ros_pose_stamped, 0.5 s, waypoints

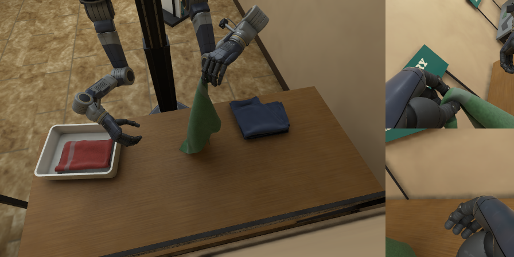R 578 -136 334, -3 82 -58, 100 4 0, 45, tips 15 17 124, 21 77 125, 4 77 125, -12 77 122, -27 80 109. L 552 176 543, 36 -33 -88, -40 79 -46, 0, tips 24 -57 120, 21 -74 125, 5 -46 125, -13 -56 122, -28 -58 109. Base. Camera 1040 17 1079, -50 9 -86, 20 98 -1
right_pose: {position: {x: 0.5778, y: -0.1356, z: 0.3341}, orientation: {x: -0.617, y: -0.638, z: -0.319, w: 0.332}}
right_gripper: {position: 0.0454}
right_thumb: {thumb_x: 0.0149, thumb_y: 0.0167, thumb_z: 0.1244}
right_index: {index_x: 0.0211, index_y: 0.0768, index_z: 0.1250}
right_middle: {middle_x: 0.0039, middle_y: 0.0774, middle_z: 0.1249}
right_ring: {ring_x: -0.0124, ring_y: 0.0774, ring_z: 0.1215}
right_little: {little_x: -0.0272, little_y: 0.0796, little_z: 0.1090}
left_pose: {position: {x: 0.5525, y: 0.1764, z: 0.5434}, orientation: {x: -0.243, y: 0.938, z: -0.209, w: 0.136}}
left_gripper: {position: 0.0000}
left_thumb: {thumb_x: 0.0243, thumb_y: -0.0572, thumb_z: 0.1203}
left_index: {index_x: 0.0207, index_y: -0.0741, index_z: 0.1253}
left_middle: {middle_x: 0.0050, middle_y: -0.0459, middle_z: 0.1250}
left_ring: {ring_x: -0.0126, ring_y: -0.0562, ring_z: 0.1218}
left_little: {little_x: -0.0280, little_y: -0.0584, little_z: 0.1092}
base: {forward: 0.0000, left: 0.0000, turn_left: 0.000}

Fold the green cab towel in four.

right_pose: {position: {x: 0.5800, y: -0.1391, z: 0.3326}, orientation: {x: -0.616, y: -0.638, z: -0.320, w: 0.333}}
right_gripper: {position: 0.0456}
right_thumb: {thumb_x: 0.0150, thumb_y: 0.0165, thumb_z: 0.1244}
right_ring: {ring_x: -0.0124, ring_y: 0.0775, ring_z: 0.1215}
right_little: {little_x: -0.0272, little_y: 0.0797, little_z: 0.1090}
left_pose: {position: {x: 0.5547, y: 0.1723, z: 0.5432}, orientation: {x: -0.242, y: 0.938, z: -0.208, w: 0.136}}
left_thumb: {thumb_x: 0.0182, thumb_y: -0.0673, thumb_z: 0.1147}
left_index: {index_x: 0.0208, index_y: -0.0663, index_z: 0.1240}
left_middle: {middle_x: 0.0051, middle_y: -0.0403, middle_z: 0.1224}
left_ring: {ring_x: -0.0126, ring_y: -0.0570, ring_z: 0.1218}
left_little: {little_x: -0.0279, little_y: -0.0584, little_z: 0.1092}
base: {forward: -0.0014, left: 0.0013, turn_left: 0.000}
